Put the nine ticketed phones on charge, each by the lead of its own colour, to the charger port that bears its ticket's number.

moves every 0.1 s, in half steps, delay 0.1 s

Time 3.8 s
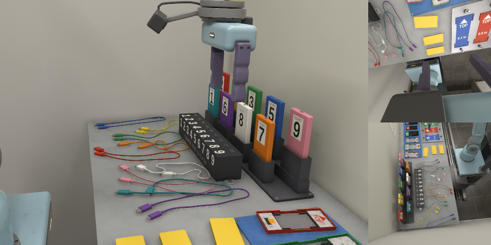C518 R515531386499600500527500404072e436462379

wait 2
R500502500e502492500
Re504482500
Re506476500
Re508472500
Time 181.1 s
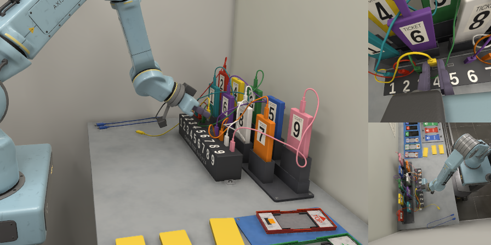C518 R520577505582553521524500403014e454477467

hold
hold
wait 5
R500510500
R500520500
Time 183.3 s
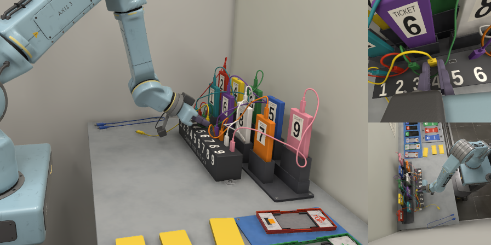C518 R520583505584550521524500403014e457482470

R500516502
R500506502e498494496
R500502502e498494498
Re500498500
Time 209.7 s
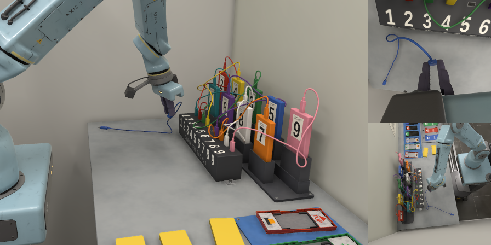C518 R494576501525595516553500415014e475474433

R554476474516518472500e472472492
R556480478516518472500e482484494
R556486480514518470500e494496498
R556494490512518468500
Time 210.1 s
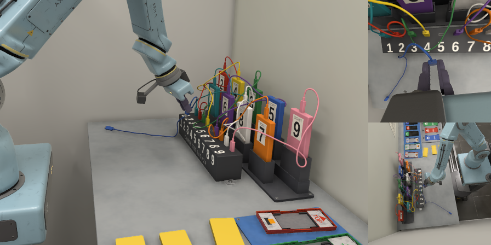C518 R506571495548585522542500409014e469467431

R558500498512518468500
R558508506512516470500
R552516510510514472500
R536526508508510480500
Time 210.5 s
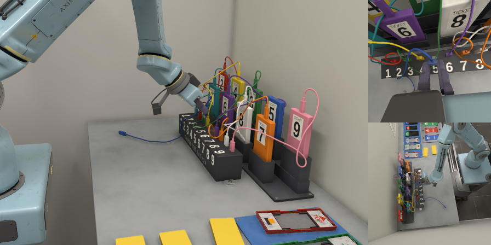C518 R519572495568570521530500405014e472471433

R516530506504506490500
R506520502
hold
hold
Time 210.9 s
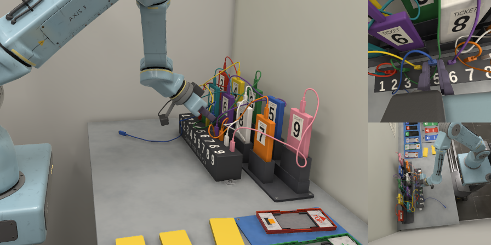C518 R522577496574564520526500404014e477478437

hold
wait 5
R500510498
R498520496
R498522498
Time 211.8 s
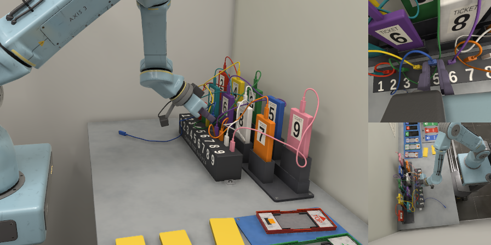C518 R522578496574564520526500404014e478479437

R500518500
R500514500
R500514500
hold
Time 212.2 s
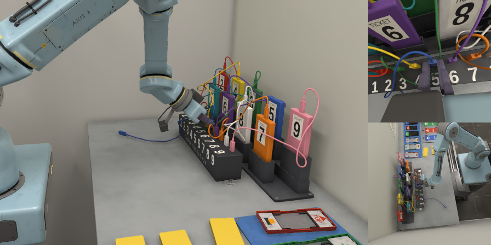C518 R522581495574564520526500404014e480481438

R500510500
hold
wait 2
R502518500
R500524500
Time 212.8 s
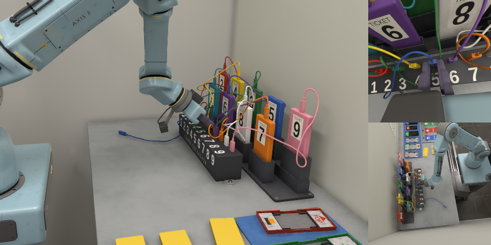C518 R522581495575563520527500404014e480482439

R502532500
R502536500
R502536500
R500526498
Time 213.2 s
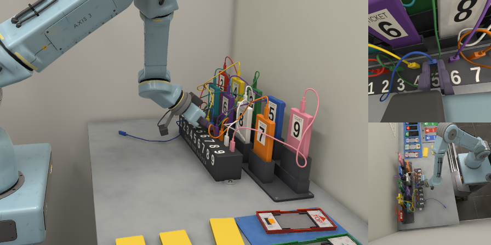C518 R522583496576562520526499404014e481483440

R500516498
R500504498
R500502498
hold
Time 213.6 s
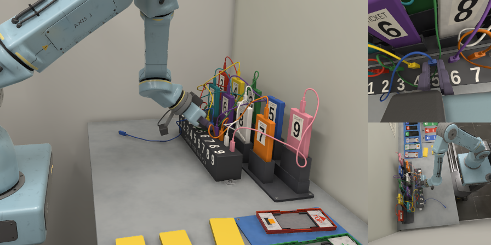C518 R522583496575564520527499404014e480483440

R500502498
hold
R500502498500500502510
R500500502500500502507
R500498504
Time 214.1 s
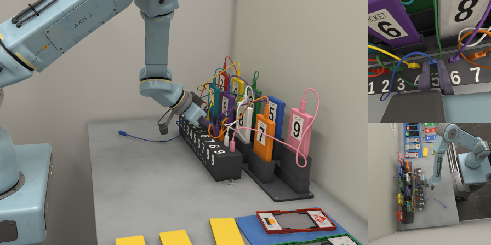C518 R522583496574564520527500404016e481483439

R500496504
hold
hold
hold
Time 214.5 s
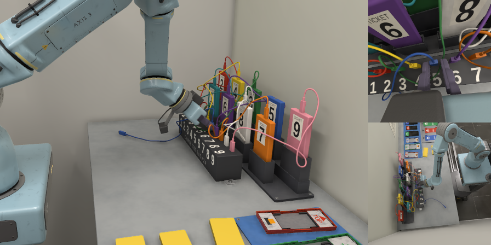C518 R522582496574565520527500404021e480483439

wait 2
R486488496500500502500
R468474490498500506500
R446458484496500512500
R432450482496502516500
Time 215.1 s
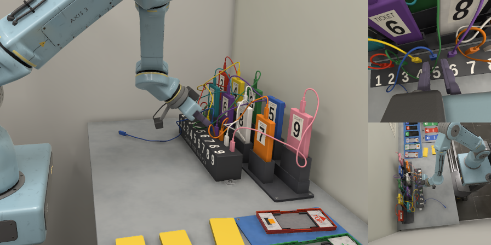C518 R517579495572567520527500404021e478479438

R422450488494506520500
R420464498494512524500
R430488516494518524500
R442510528496524524500
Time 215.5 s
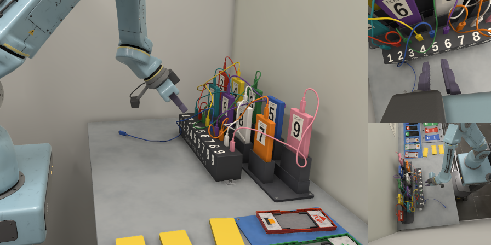C518 R501569493562578513520500402021e467467435

R446524536496528526500
R448524536498528524500
R448524538500528524500
R450524538500528524500
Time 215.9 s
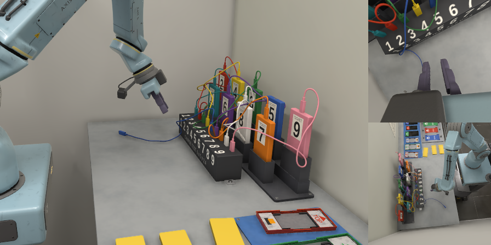C518 R489574501548588500500500400021e467470442

R450524538502528524500
R448524538504528524500
R450524538504528522500
R450524538506528522500
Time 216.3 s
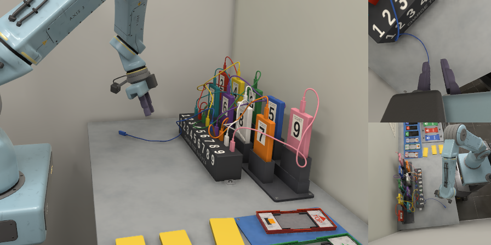C518 R478579510530595493478500402021e470477450

R450524540508528522500
R450522540508528522500
R450524540510528522500
R450524538512528522500e522540516
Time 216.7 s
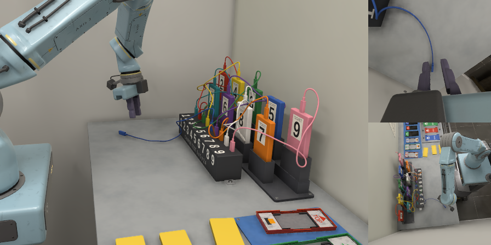C518 R467584518513599494457500410021e473484456

R452524538512526520500e520540516
R458524536510524518500e514536516
R468518526508518512500e510526512
R480510516506512508500e506514506
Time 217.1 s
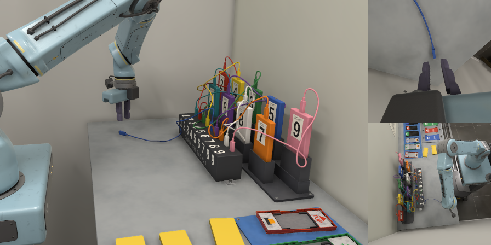C518 R457589526499600500440500420021e476493460

R490504508
R496502504502502502500
R500502500
hold
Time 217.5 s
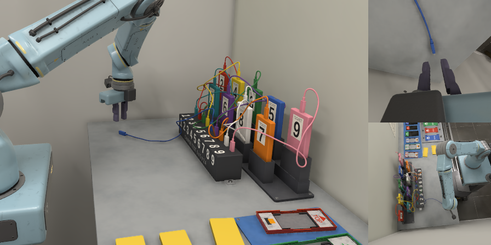C518 R455590528496600503437500422021e477495461

hold
R500500500
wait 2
R500502498504498504500
R500504496508498510500
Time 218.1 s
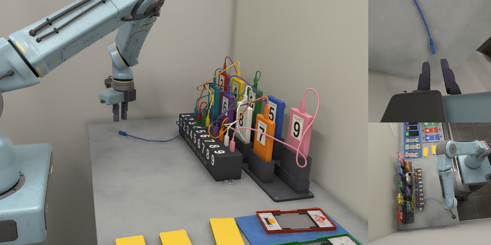C518 R455590528496600503437500422021e477495461

R500508494512498516500
R498510494516498520500
R498512492518498524500
R498512492520498526500
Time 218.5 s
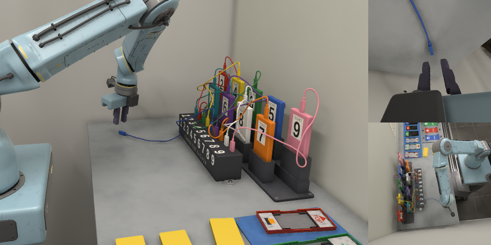C518 R454592527483598513439500421021e483498455

R498512490520498526500
R498510490520498526500e550560444
R498510490518498526500e548570446
R500508490516498524500
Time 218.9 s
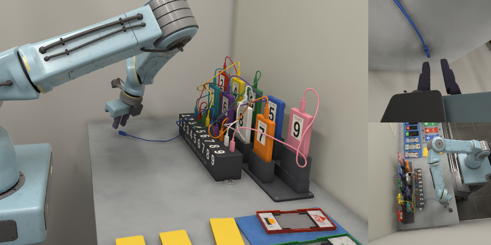C518 R454595525464589527440500420021e494509444

R500506494514498518500
R500506496510498512500
R500512498506498508500
R500514500
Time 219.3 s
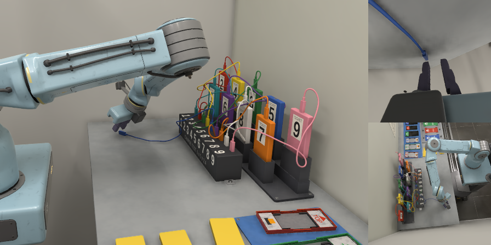C518 R454596523453581534441500419021e501521435

R504510504
R506502510
R508502512
R508504510
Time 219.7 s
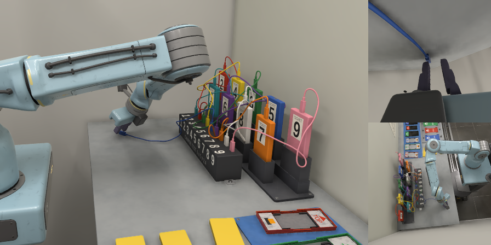C518 R455598525452581535441500419021e501524435

R506508508
R506510508
R502508504
hold
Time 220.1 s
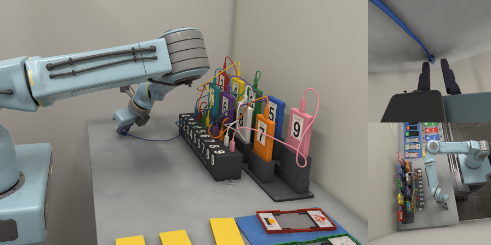C518 R456599527452581535441500419021e501526436

R504496506
R508494510
R506504508
R502518502
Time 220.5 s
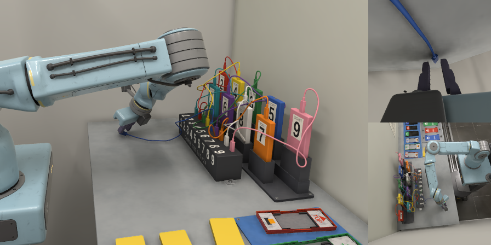C518 R457599528452581535441500419021e501526437

R500516500
hold
hold
R500502500500500500479
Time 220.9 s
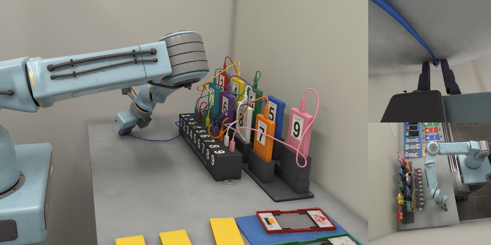C518 R457601528452581535441500419021e501527438

hold
hold
hold
hold
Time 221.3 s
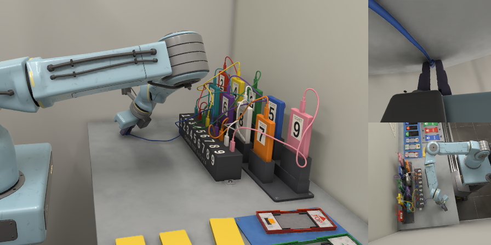C518 R457601528452581534441499419011e501527438

hold
hold
hold
R502480502496500492500e494476504
R504458500492500486500e484444512
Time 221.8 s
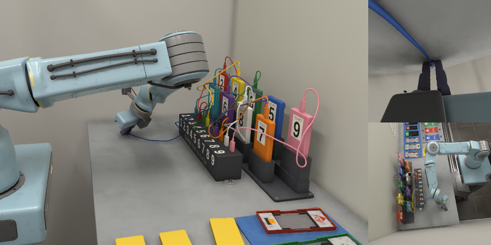C518 R457601528452581534441499419010e501527438

R508432494486498480500e472408516
R520416488482498474500e462390514
R538416480478498470500e458394506
R556426472478498470500e456404498
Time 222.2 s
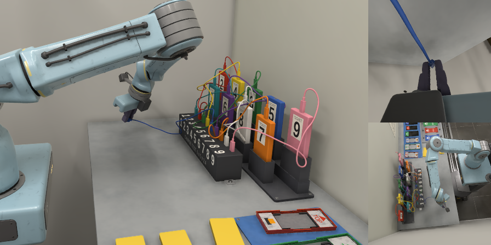C518 R460588527464590526442500419010e496510440

R574440464478496470500e462420490
R588450456478496470500
R596456454480498470500
R596458452480498470500
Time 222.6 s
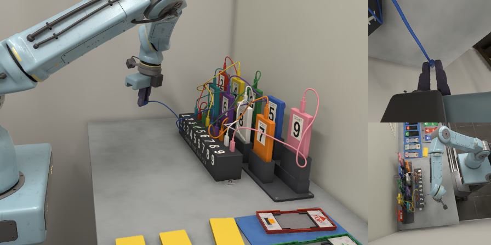C518 R475574519485598510444500417010e487492439

R596458452480498468500e472456490
R598458452480498468500
R598458452480498470500
R596456452480496470500
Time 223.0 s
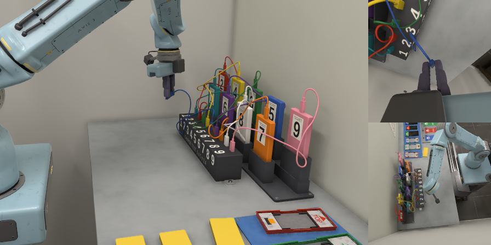C518 R496564508508600495445500416010e481482436

R596456454480496470500
R598454454480498468500e482482500
R598456454482498468500
R598456452482498468500
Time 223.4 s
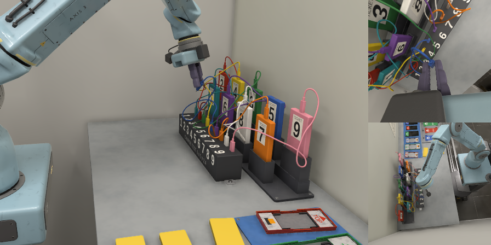C518 R516554498530594481447500415010e476476436

R598456452480498468500
R596458454480496468500
R598470452482496468500
R600484448482496468500e516516500
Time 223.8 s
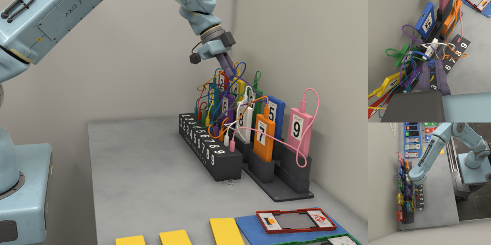C518 R537544488551581470449500414010e473474437

R598504450482498468500e524526502
R588518454484498470500e528530504
R556530472490498480500
R528536486494498492500
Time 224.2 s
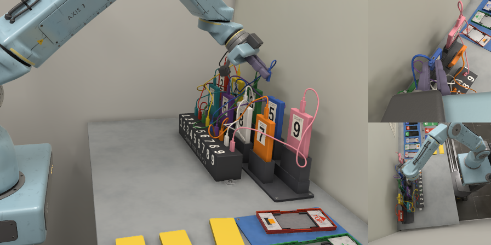C518 R557543477568562461450500413010e477478437

R508526496
R502510500
hold
hold
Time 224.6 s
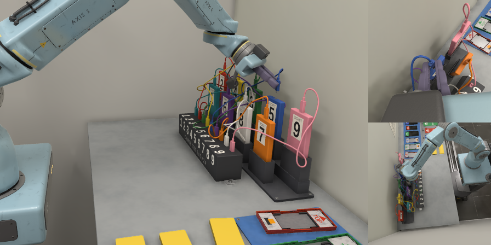C518 R561548475570559460451499413010e480481438

hold
hold
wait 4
R498510500
R496518498
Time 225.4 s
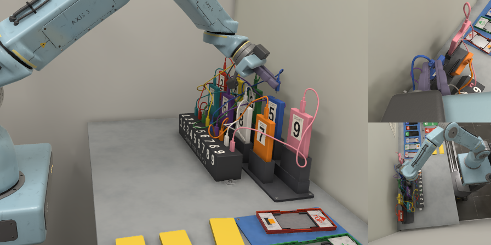C518 R561548475570559460451499413010e480481438

R498518500500500498500
R500514500
R500514500
R500514498
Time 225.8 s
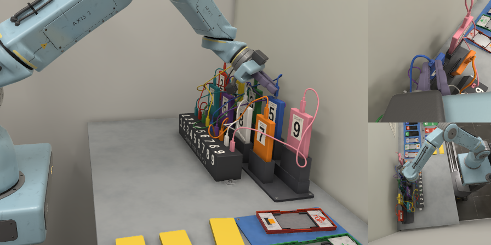C518 R561552475571558460451500413010e481482438

R500514500
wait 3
R500514498
hold
hold
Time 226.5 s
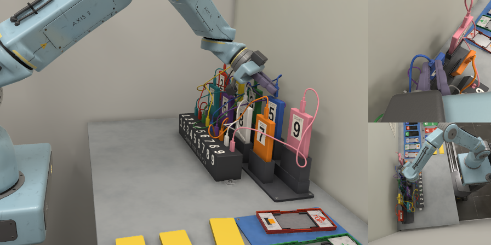C518 R560552475572557460451500413010e481483439

hold
R502518500
R502520500
R500520498
R500522498
hold
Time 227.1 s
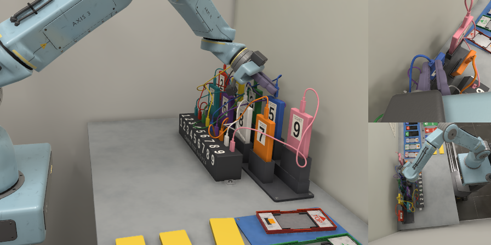C518 R560552475572557460451500413010e481483439

hold
hold
R500530498
R500538500
R500538500
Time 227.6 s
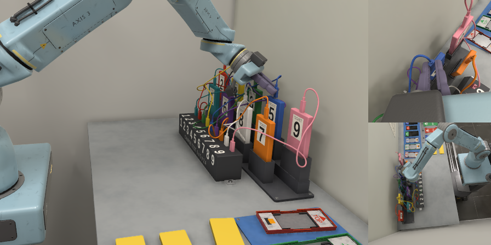C518 R560552475573556460451501413010e481483439

R500534500
R500518500
R500506500
R500504500
